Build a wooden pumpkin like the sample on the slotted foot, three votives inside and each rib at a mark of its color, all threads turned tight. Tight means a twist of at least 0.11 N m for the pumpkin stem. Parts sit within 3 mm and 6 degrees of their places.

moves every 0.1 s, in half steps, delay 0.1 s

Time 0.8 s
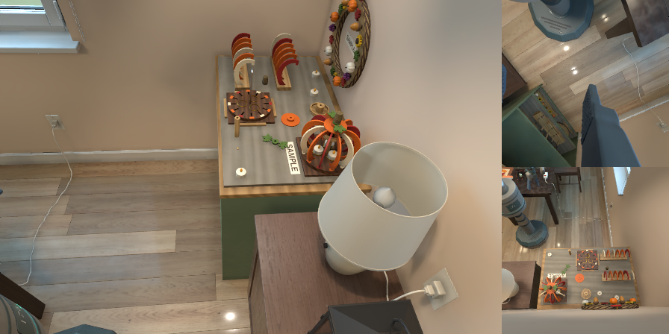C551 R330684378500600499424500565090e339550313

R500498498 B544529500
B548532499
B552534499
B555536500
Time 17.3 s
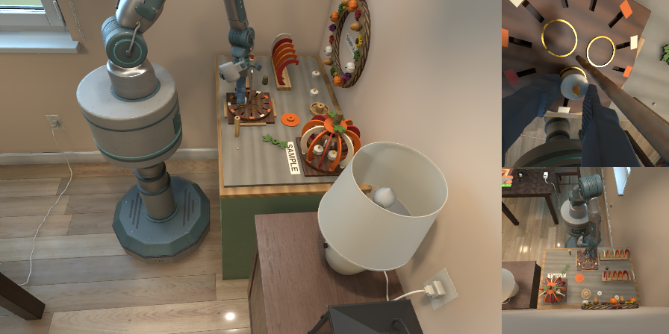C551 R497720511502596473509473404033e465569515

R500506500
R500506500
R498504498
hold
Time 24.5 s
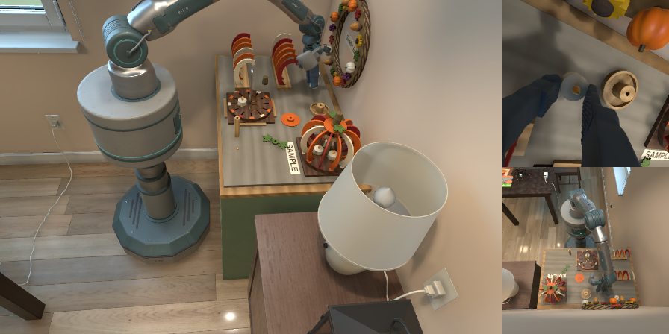C551 R575714540520596479513476404034e489604523

R419400478507548505500
R407412475507556507500
R397420474507562507500
R391430473505566508500
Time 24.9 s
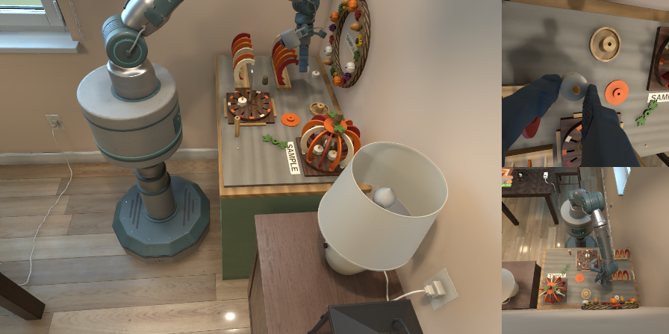C551 R558694536510597479478481404034e478584519

R387436473503568506500
R385444471501572506500
R380450470497574508500
R376460470495576509500
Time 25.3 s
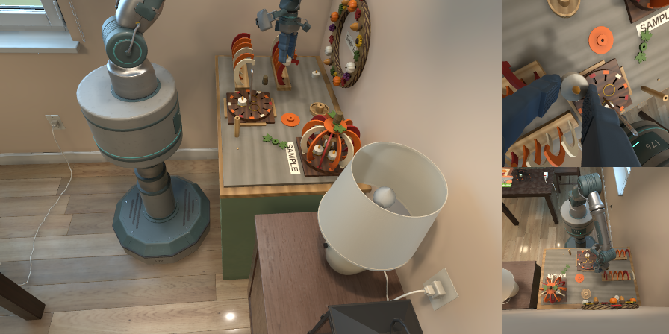C551 R534682530496598478434481427034e464568514

R377470472493574507500
R391488475491566507500
R413508479491552507500
R450546487494530505500
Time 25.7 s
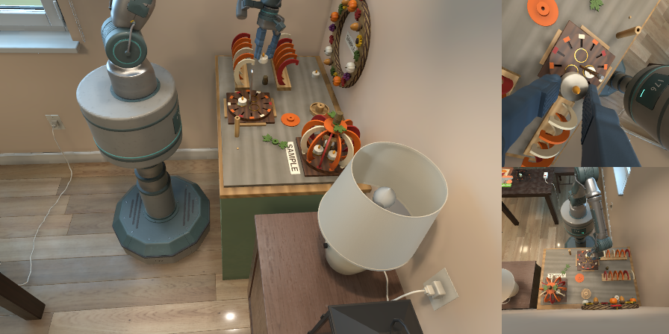C551 R510677525482596478408476469034e452559509

R481578494498512502500
R496604498
R498616500
R496620500
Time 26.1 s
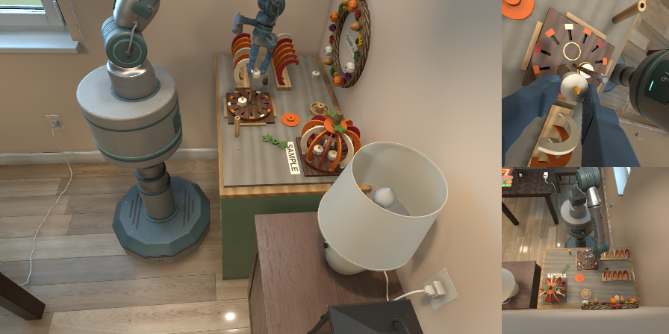C551 R506695524478595478406473479034e459564511

R496612498
R498586498
R500560498
R498528498
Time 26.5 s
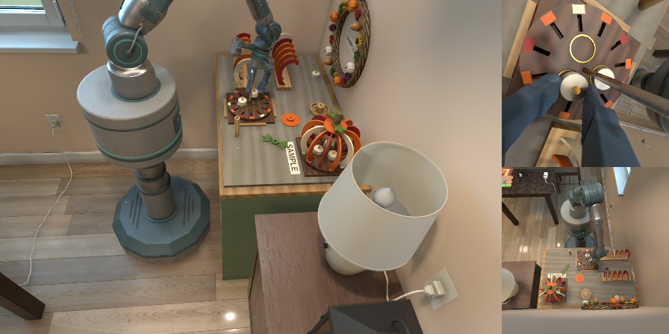C551 R506717524478595478406473478034e471576517

R498508498
hold
hold
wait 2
R500496500
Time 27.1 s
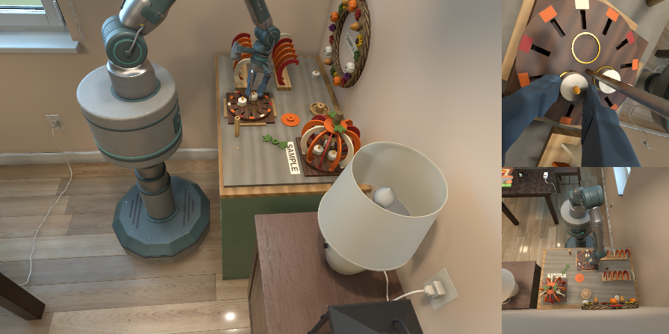C551 R506720524478595479406474478034e473578518

hold
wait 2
R498498498
R496500500498500502500
hold
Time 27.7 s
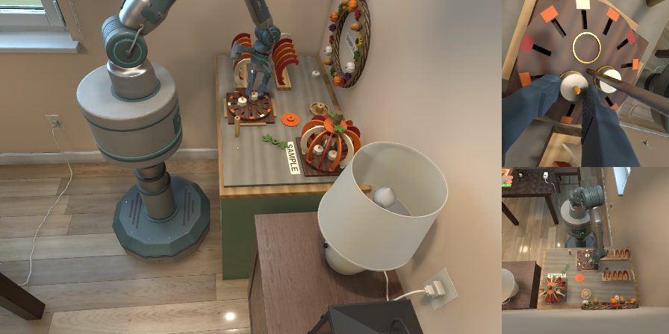C551 R506720524478595478406474478034e473578518

R498502500498500500500
R498504498
R498504498
R498504498
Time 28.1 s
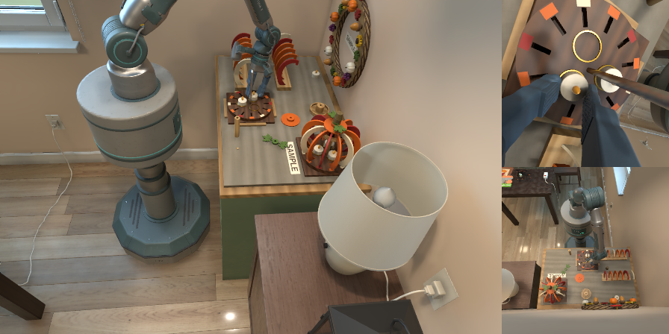C551 R506721525478595477406473479034e474579519

R498506498
R498506498
hold
R498500498
hold
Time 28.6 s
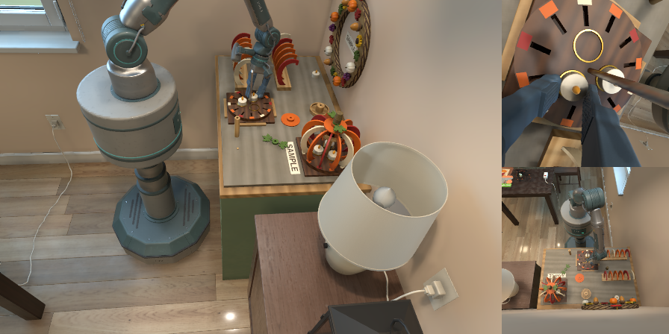C551 R506722525478595477406473479034e475580519

hold
R498498498
hold
hold
hold
R498498498500500500510
R498498498500500500506
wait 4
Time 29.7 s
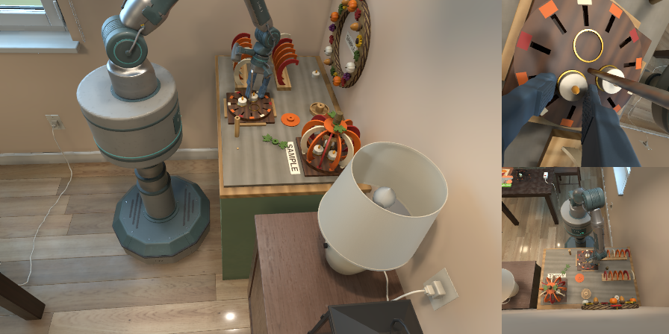C551 R506722525478595477406473479040e475580519

hold
R496496496
R494484497
R496458496
R498428498
R498402498
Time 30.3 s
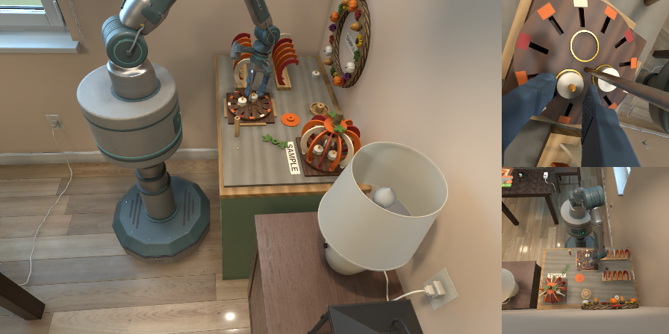C551 R505719524478595477406473479040e472577518

R498386498
R500380498
R500380496
R497380494
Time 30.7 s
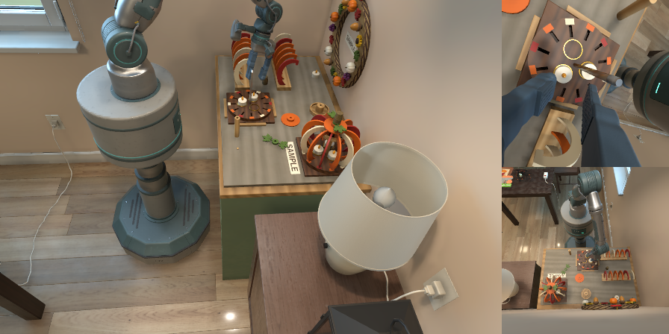C551 R505696524478595477406473478040e460565513

R494392482502500500500
R487424455506500495500
R481466428509502491490
R472508406511502489500
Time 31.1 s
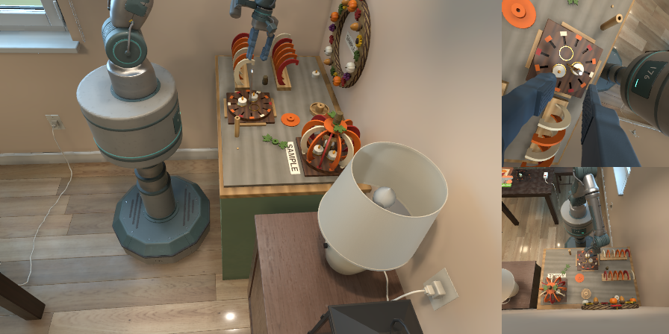C551 R504674520480596480406475478040e447555505

R472538398511502487500
R472556400511500487500
R472566406511500487500
R473572410511502489500
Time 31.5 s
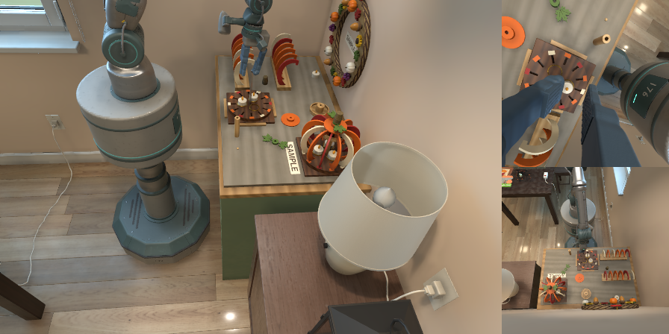C551 R499681500488599489404486477030e440551495

R475574414511502489500
R478574420509500489500
R479570432507500489500
R485558453
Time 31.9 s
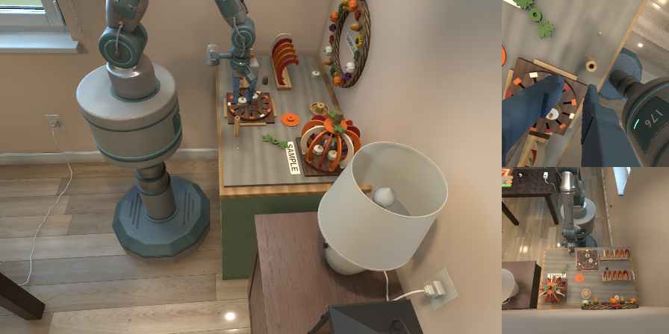C551 R494697481496600498403496477030e445553485

R489538473502500496500
R495518490
hold
R498498500
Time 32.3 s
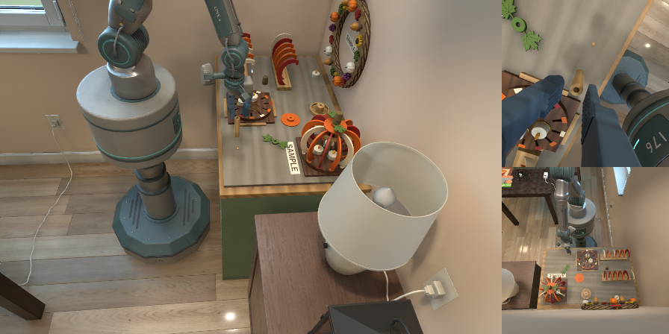C551 R492706474500600501403500477030e451556480

hold
R500500502
R500504504
R499510506498502502500
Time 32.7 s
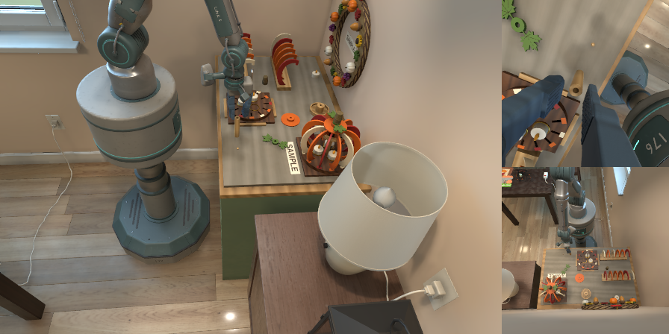C551 R492706474500600500403500477030e451556480

R498516504
R498522502500500500500
R498524500
R496522500
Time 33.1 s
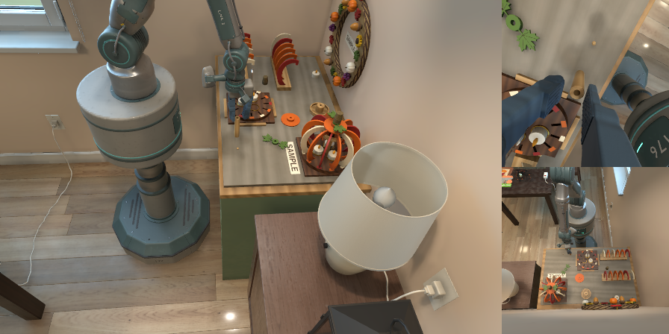C551 R492710475499600500402499478030e455559480

R498516500
R498510500
R500506500
R500504502
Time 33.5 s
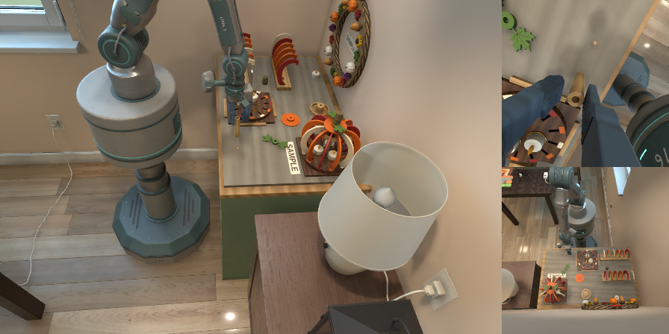C551 R492714475499600500402499478030e459561480

hold
R500498502500500500470
hold
hold
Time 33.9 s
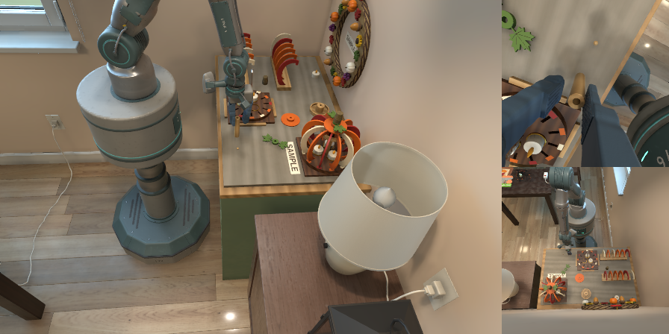C551 R492715475499600500402499478029e460562480

R498498500
hold
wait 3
R496498502
hold
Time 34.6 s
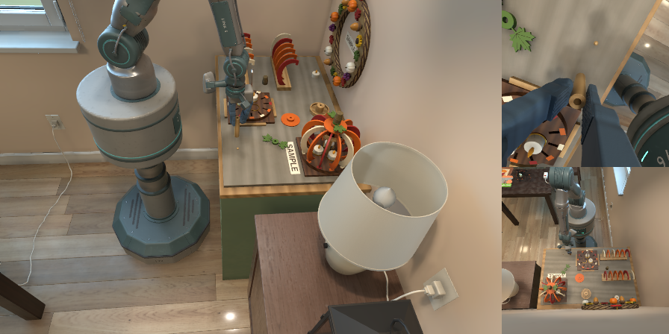C551 R492715475499600500402499478018e460562480

hold
R496468502
R496438502
R496416500
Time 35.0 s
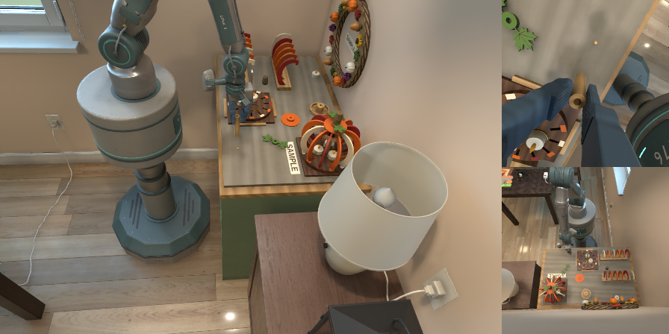C551 R492711475499600500402499478018e458560480

R498410504
R506412521
R515416545
R521416564
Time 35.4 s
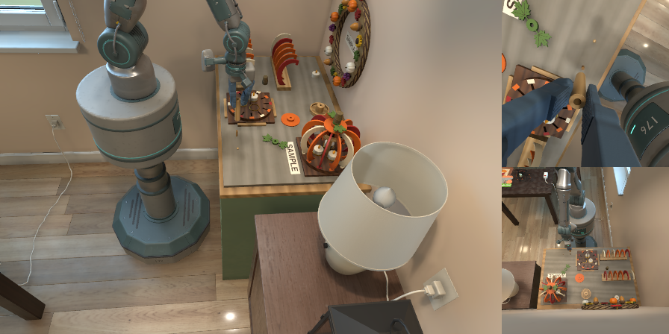C551 R493693478499600500402499478018e441551483

R522412576
R524412580
R524412582
R527414584
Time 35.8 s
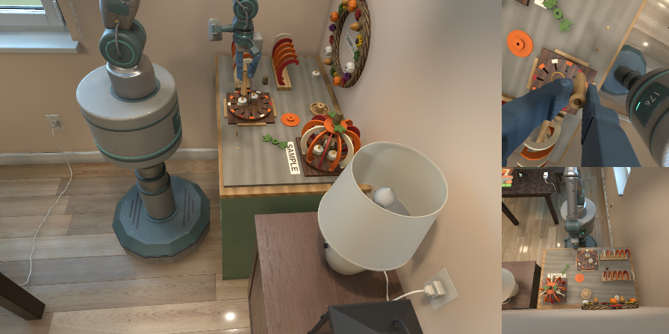C551 R498674494499600499402499478018e429547489

R527418584
R524428580
R519442570
R513480549
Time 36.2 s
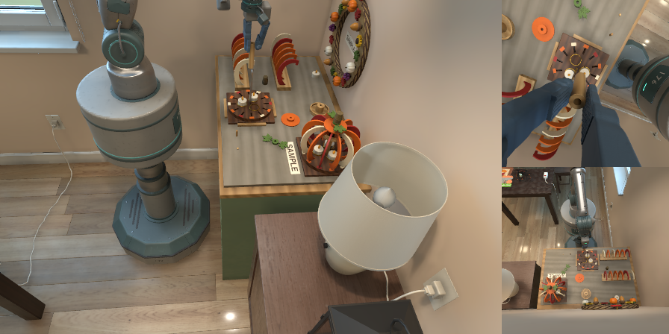C551 R503658511499600499403499478018e424546493

R509516527
R503540510
R498544502
R496528498
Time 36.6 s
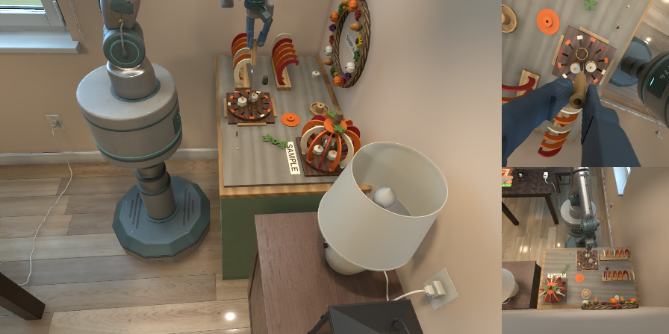C551 R505662517499600499403499478018e428547495

hold
R498498498
hold
hold
hold
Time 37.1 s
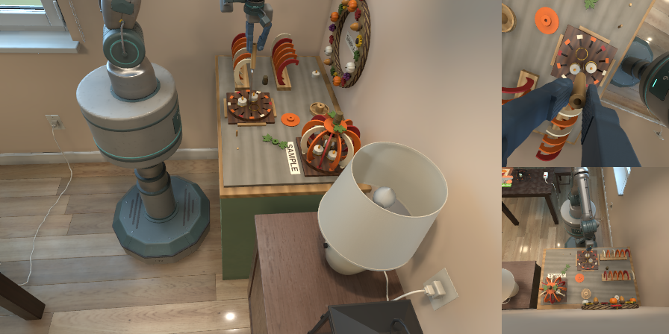C551 R505664517499600500403499478018e429547495

hold
R498498498
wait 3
R498500498
R498504498502500502500
R498506498
R498508500
